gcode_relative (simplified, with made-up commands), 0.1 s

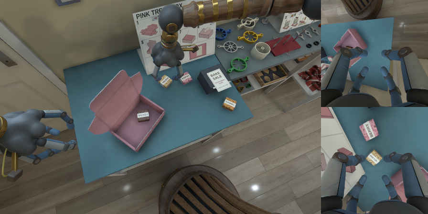R 679 -296 112, 0 0 -100, -5 100 0, 80, tips 0 -50 179, 49 0 179, 0 50 179, -50 0 179. L 690 200 217, -15 -27 -95, -33 92 -21, 63, tips 0 41 179, 41 0 179, 0 -42 179, -42 0 179. Base. Camera 388 53 763, 26 -28 -93, -71 -71 2

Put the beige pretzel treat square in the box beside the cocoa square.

T1 G91 G1 X0.1 Y-0.7 Z0.1 A0.0 B0.0 C0.0 S80.2
T2 G91 G1 X0.0 Y0.0 Z0.0 A0.0 B0.0 C0.0 S63.5
